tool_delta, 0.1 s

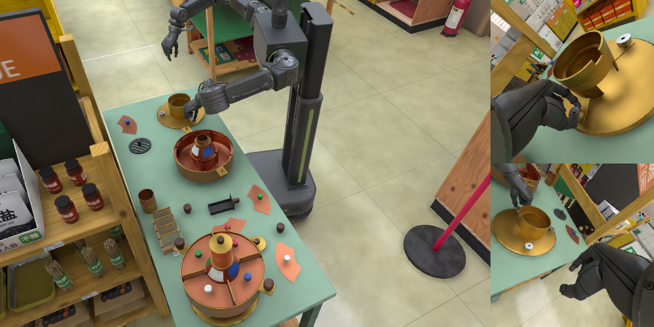R -350 997 1633, 0 100 0, -55 0 -84, 17, tips 13 19 104, 13 60 106, 6 36 62, -8 33 56, -18 33 50. L -240 1138 1337, -2 100 -2, 100 2 0, 3, tips 1 -27 105, 23 -50 105, 6 -37 60, -8 -33 55, -18 -32 49. Base. Camera 1170, 1 74 68, 100 -1 0

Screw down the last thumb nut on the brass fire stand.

R500500500500500500500t500500500i500500500m500500500l500500500 L499499500500500500501t496500500i506498500m500500500r500500500l500500500 B500500500
